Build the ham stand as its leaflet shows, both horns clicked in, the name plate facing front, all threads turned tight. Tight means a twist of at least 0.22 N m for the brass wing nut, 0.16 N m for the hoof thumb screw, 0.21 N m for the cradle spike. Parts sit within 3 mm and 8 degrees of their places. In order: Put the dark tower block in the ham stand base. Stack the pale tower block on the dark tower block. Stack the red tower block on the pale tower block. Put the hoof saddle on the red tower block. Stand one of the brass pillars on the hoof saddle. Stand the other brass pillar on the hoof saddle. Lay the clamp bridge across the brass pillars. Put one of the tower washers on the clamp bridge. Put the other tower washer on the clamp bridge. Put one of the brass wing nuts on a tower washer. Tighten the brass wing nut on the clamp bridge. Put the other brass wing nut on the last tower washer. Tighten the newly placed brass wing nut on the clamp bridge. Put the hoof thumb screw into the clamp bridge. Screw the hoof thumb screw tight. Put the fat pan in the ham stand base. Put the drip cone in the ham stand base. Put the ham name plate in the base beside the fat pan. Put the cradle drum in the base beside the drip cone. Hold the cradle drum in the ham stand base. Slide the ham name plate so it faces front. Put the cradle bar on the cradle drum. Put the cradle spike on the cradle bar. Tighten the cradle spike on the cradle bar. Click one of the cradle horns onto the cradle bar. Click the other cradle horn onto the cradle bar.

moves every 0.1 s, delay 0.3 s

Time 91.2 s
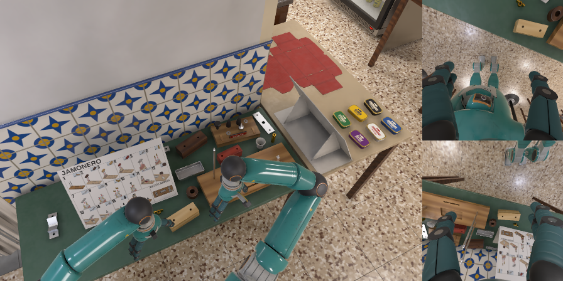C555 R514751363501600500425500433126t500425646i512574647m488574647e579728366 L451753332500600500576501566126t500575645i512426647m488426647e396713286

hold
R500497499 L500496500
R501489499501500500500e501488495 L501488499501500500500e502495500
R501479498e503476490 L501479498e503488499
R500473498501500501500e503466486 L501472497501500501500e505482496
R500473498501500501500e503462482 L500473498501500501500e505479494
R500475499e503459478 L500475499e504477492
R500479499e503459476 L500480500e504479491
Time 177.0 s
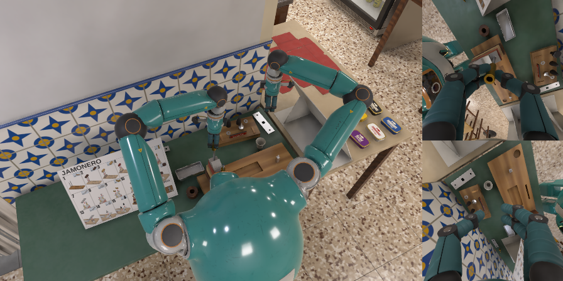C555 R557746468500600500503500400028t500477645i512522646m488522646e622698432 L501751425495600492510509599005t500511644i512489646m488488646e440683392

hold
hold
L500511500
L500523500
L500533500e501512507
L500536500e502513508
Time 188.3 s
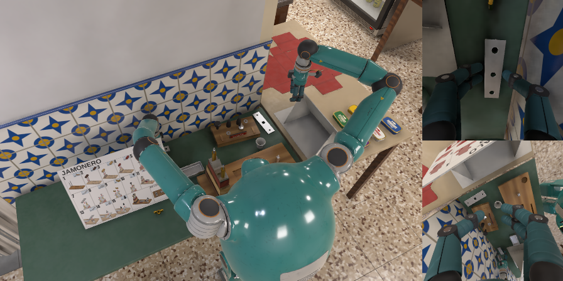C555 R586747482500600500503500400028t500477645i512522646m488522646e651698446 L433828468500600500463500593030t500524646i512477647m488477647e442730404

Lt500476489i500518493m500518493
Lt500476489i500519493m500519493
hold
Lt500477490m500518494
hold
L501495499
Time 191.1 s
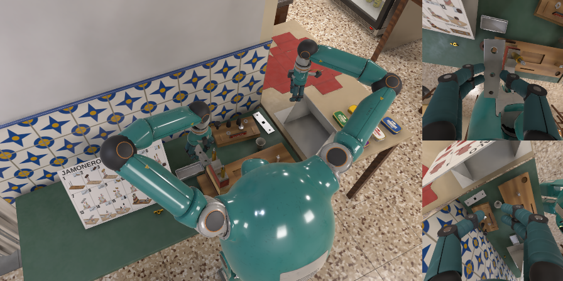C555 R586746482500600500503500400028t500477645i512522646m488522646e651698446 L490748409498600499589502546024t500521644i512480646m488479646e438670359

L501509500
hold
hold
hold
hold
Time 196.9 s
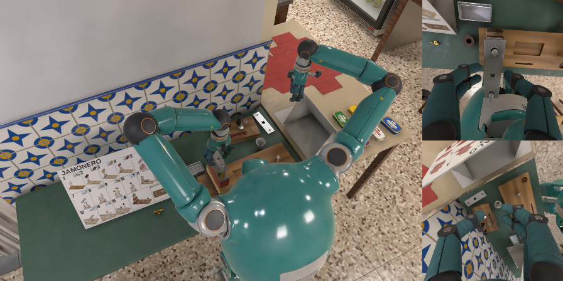C555 R586746482500600500503500400028t500477645i512522646m488522646e651698446 L505764415498600497591503542039t500528645i512472646m488472646e451670381

Rt500492503i500507503m500507503
Rt500478505i500524505m500524505
Rt500462503i500536503m500536503
Rt500459499i500544498m500543498
Rt500470496m500532495
Rt500483497i500519496
Rt500490497
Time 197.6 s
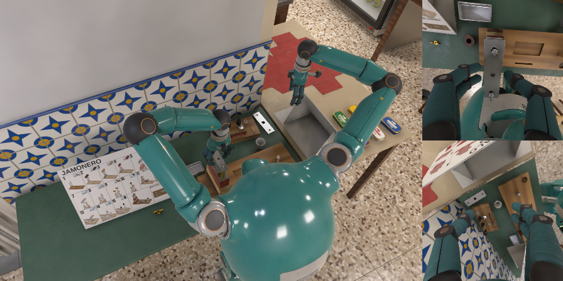C555 R586746482500600500503500400081t500450650i512548651m488549651e651698446 L506764415498600497591503542039t500528645i512472646m488472646e451670381

hold
R499501501500499500500t500502499i500497499m500496500 L500498500
R495507503500493500500t500512499i500488499m500488500 L499488500
R491513506500486500500m500488500 L495477500
R486519508500478500500t500510499i500489499m500489499 L478473497500495500500
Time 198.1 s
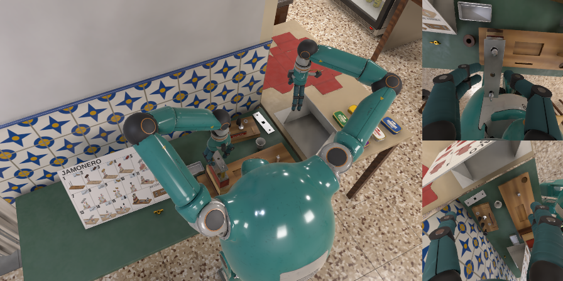C555 R586746482500600500504500400126t500425646i512574647m488573647e651698446 L505764415498600497591503542039t500528645i512472646m488472646e451670381

R483523510501471500500t500508500i500489500m500489500 L458476493500489500500e471501459
R482525511501467500500t500506500i500488500m500488500 L444484490500483500500e466507452
R482523511501465500500t500506500i500487500m500488500 L439491489501480500500e464516451
R484524511500464500500t500506500i500488498m500488498 L436495489500477500500e468521453
R485522510501464500500t500507500i500488493m500488493 L436495490500475501500e473522454
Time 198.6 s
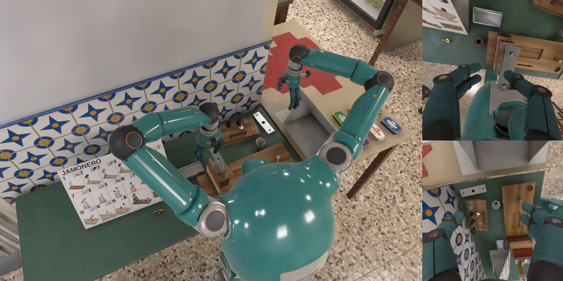C555 R579756486500600500540500408099t500440646i512556646m488556647e647700450 L493752413499600498586502551039t500528645i512472646m488472646e443669369

R485522509501464500500t500508500i500487487m500487487 L437496490500475501500e478524458
R486519509501464500500t500509499i500488486m500488486 L437495489501475501500e479530460
R486519509501464500500t500510495i500489490m500490490 L436495489501475501500
R486519509501464500500t500510492i500490496m500491496 L436495489500476502500
R486520509500465500500t500510488i500497499m500497499 L440496490500479502500
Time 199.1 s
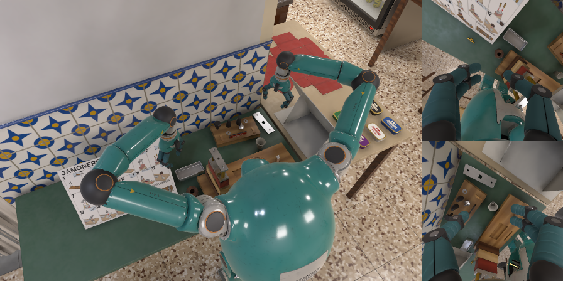C555 R570769491500600500591500459065t500452645i512534635m488533635e637706458 L457749406501600499552500585039t500528645i512472646m488472646e425684339

R487519509500465500500t500512488i500496500m500495500 L446496492500483501500
R487519508501464500500t500510492e486509508 L458497494500488501500
R487519509501464500500t500508496e486508507 L471498495500493501500
R487519509501465500500t500506499 L485499498499496501500
R487520509500464500500t500497503i500496499m500497499 L495499500
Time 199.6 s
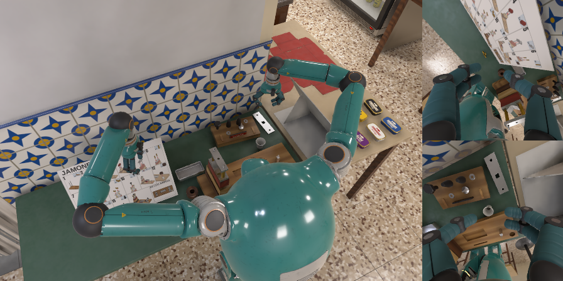C555 R563778495500600499598500518041t500467632i512526631m488526631e631712463 L429747402501600500521499598039t500528645i512472646m488472646e421694327

R486520509500464500500t500502500i500499500m500500499 L500500501500500501500
R485520509501464500500m500501500
R484521509501464500500i500501500
R485523510500464500500i500501500
R484524511500464500500
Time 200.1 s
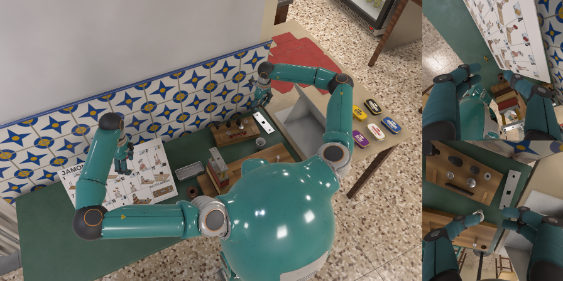C555 R555790501500600500561500579033t500473631i512523631m488523630e621719467 L423746401500600500517500599039t500528645i512472646m488472646e421695326

R484525511501465501500
R484527510501466501500
R486529509501470500500
R490527506501480500500
R494522503500491500500
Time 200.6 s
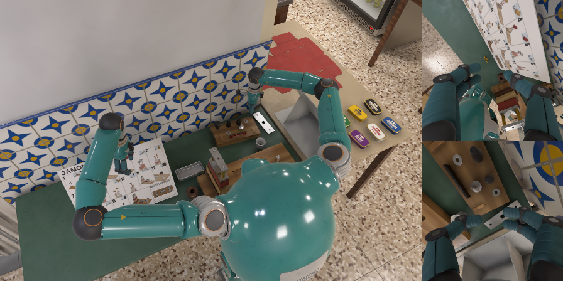C555 R547802505500600500507500600032t500475630i512524631m488524631e612727469 L423746401500600500517500599039t500528645i512472646m488472646e421695326

R498513502500497500500
hold
hold
hold
hold
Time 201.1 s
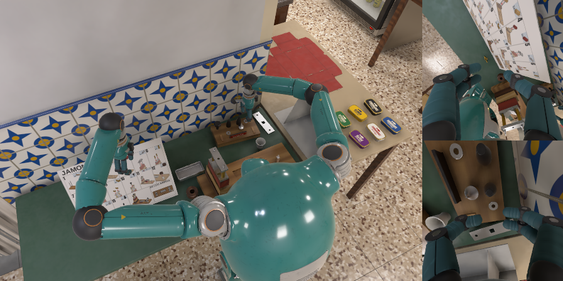C555 R543813508500600499481501598032t500475630i512524631m488524631e605734470 L423746401500600500517500599039t500528645i512472646m488472646e421695326

R500508500
R501517501
R501524501e496509500
R500525501
R500523500
R500517500501500500500
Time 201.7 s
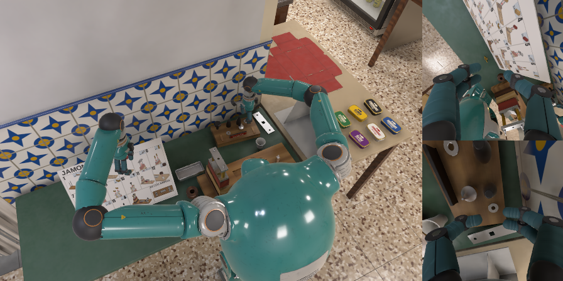C555 R544818508500600500481500598032t500475630i512524631m488524631e604737470 L423746401500600500517500599039t500528645i512472646m488472646e421695326

R500509501
hold
hold
Rt500504500i500496500m500496500
Rt500505500i500495500m500495500
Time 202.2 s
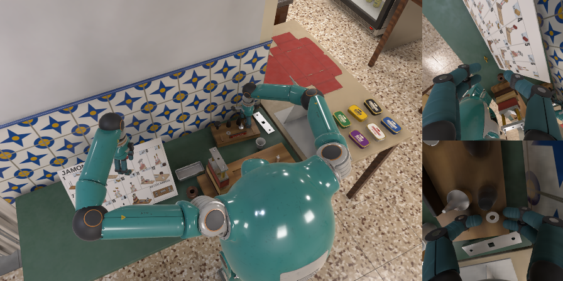C555 R544826508500600500482500598032t500475630i512524631m488524631e602741469 L423746401500600500517500599039t500528645i512472646m488472646e421695326

hold
Rt500503500i500495500m500495500
Rt500502500i500495500m500495500
Rt500502500i500495500m500495500
Rt500503500i500495500m500495500
Rt500504500i500495500m500495500
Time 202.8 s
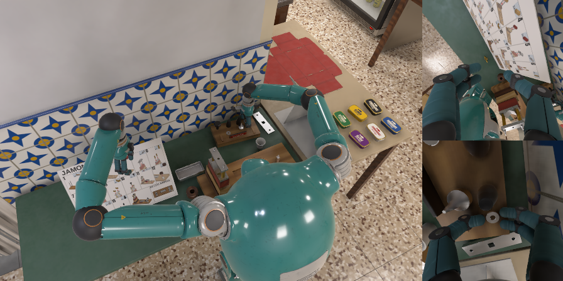C555 R544826508500600500481500598022t500480629i512518631m488518631e602741469 L423746401500600500517500599039t500528645i512472646m488472646e421695326

Rt500504500i500495500m500495500
Rt500504500i500495500m500495500
Rt500501499i500499499m500499499
Rt500503498i500497498m500497498
Rt500506496i500495496m500495496
